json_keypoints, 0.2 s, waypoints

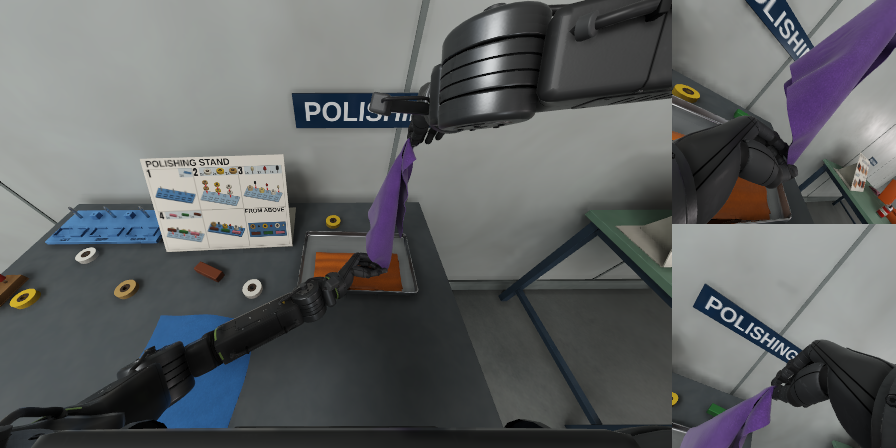R 490 -133 447, 38 -1 -93, 90 -24 37, 0, tips 12 33 105, 19 43 106, 2 40 106, -11 38 102, -23 39 92. L 432 -120 129, -4 -100 -9, -100 4 0, 3, tips 13 -31 105, 18 -48 105, 4 -44 106, -11 -42 102, -23 -46 92. Base. Head 0 48. Camera 132 -1 628, 67 0 -74, 0 -100 0
{"right": {"points": [444.6, -131.2, 558.2, 481.1, -130.5, 443.4, 499.0, -135.4, 450.8], "thumb": [11.9, 33.1, 105.3], "index": [19.0, 42.7, 105.6], "middle": [2.3, 40.4, 106.0], "ring": [-10.8, 38.3, 102.3], "little": [-22.7, 39.5, 91.6]}, "left": {"points": [436.4, -0.1, 139.3, 420.5, -119.1, 129.1, 443.0, -120.0, 129.0], "thumb": [13.1, -30.5, 104.5], "index": [17.9, -47.9, 105.1], "middle": [3.6, -43.5, 105.6], "ring": [-10.8, -42.2, 101.8], "little": [-23.3, -45.8, 92.3]}, "base": [0.0, 0.0, 0.000], "head": [-0.001, 0.838]}

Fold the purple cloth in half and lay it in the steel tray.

{"right": {"points": [444.6, -131.1, 558.2, 481.1, -130.5, 443.5, 499.0, -135.3, 450.9], "thumb": [13.8, 48.8, 99.7], "index": [17.1, 33.5, 101.8], "middle": [3.3, 36.2, 103.7], "ring": [-10.8, 38.2, 102.3], "little": [-22.6, 39.5, 91.6]}, "left": {"points": [436.4, -0.1, 139.2, 421.7, -119.2, 129.1, 441.7, -119.9, 129.0], "thumb": [13.1, -35.5, 104.5], "index": [17.9, -43.9, 105.1], "middle": [3.6, -38.2, 105.6], "ring": [-10.8, -37.9, 102.0], "little": [-23.4, -40.3, 91.3]}, "base": [-0.2, 0.0, 0.000]}
